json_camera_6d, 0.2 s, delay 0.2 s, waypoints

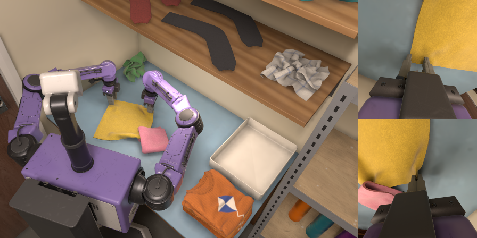R -143 -48 1529, -13 62 77, 23 -74 64, 4. L -346 -100 1592, -5 65 76, -21 74 -64, 32. Base. Camera 1189, 4 -64 -76
{"right": {"position": [-0.143, -0.048, 1.529], "rotation": [-0.964, -0.261, 0.050, 0.232, -0.736, 0.636], "gripper": 0.004}, "left": {"position": [-0.346, -0.100, 1.592], "rotation": [0.976, 0.191, -0.100, -0.210, 0.738, -0.641], "gripper": 0.032}, "base": [0.000, 0.000, 0.000]}

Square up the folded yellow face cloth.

{"right": {"position": [-0.144, -0.048, 1.528], "rotation": [-0.964, -0.260, 0.050, 0.232, -0.737, 0.635], "gripper": 0.000}, "left": {"position": [-0.346, -0.097, 1.596], "rotation": [0.977, 0.191, -0.099, -0.210, 0.739, -0.641], "gripper": 0.032}, "base": [0.000, 0.000, 0.001]}
